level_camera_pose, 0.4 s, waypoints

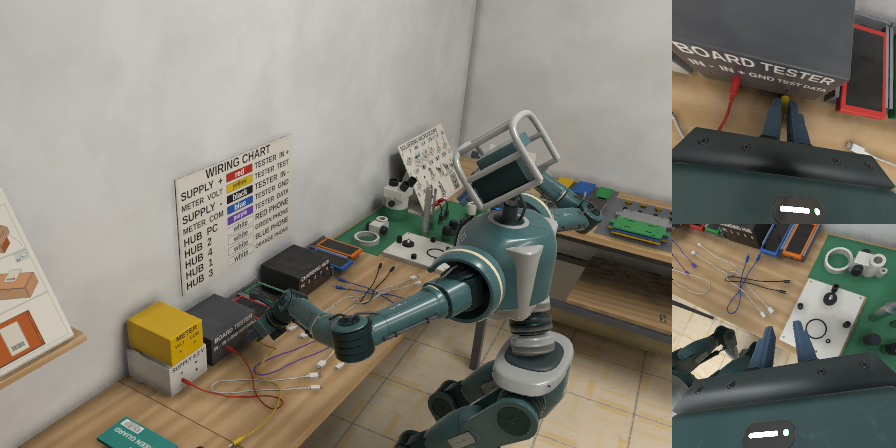R 450 828 1978, -67 74 -5, -7 0 100, 26. L -185 1046 1485, -55 75 35, 54 0 84, 10. Base. Camera 1087, 2 43 90, 100 -4 0
R612707744433574495493500600026 L454762621445575535554500584010 B500500500

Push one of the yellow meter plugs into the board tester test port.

R612707745 L453762622444575535554500584000
